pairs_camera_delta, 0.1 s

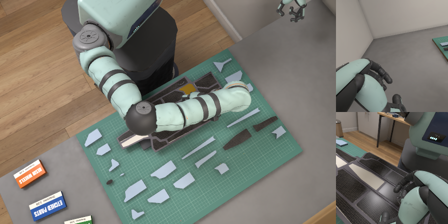R 73 1 984, -31 62 73, -67 -68 30, 26, tips 13 13 90, 13 66 92, 5 37 62. L 417 -329 1008, -27 64 72, -85 -51 14, 15, tips 14 -20 90, 14 -59 92, 6 -37 62. Base. Camera 1016, 0 -27 -96

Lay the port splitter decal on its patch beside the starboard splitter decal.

R: position x=+36 y=+3 z=-3 rotation rx=+0.0 ry=-6.3 rz=-20.1 grip=+1 thumb thumb_x=+0 thumb_y=+0 thumb_z=+0 index index_x=-1 index_y=+0 index_z=+0 middle middle_x=+0 middle_y=+0 middle_z=+0 | L: position x=+1 y=+0 z=+1 rotation rx=+0.0 ry=-0.1 rz=+0.0 grip=+1 index index_x=+0 index_y=+0 index_z=+0 middle middle_x=+0 middle_y=+0 middle_z=+0 | base forward=+0 left=+0 turn_left=+0.0
